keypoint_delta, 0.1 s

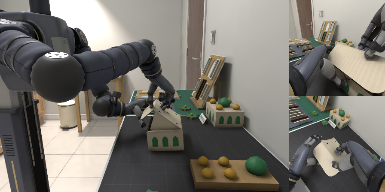R 39 223 745, -26 95 17, 91 18 37, 31, tips 16 30 124, 23 77 126, 6 76 124, -9 40 60, -21 40 55. L 39 299 824, 79 58 -18, -48 41 -78, 96, tips 17 20 118, 21 -114 119, 4 -115 121, -13 -115 117, -28 -111 98. Base. Camera 378, 0 24 97, 100 2 0

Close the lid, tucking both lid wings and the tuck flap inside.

R497501503493499504517502503t499486501i501504500m500506501r500500502l500500503 L500500500t503500500i500499499m500500500r500500500l500498498
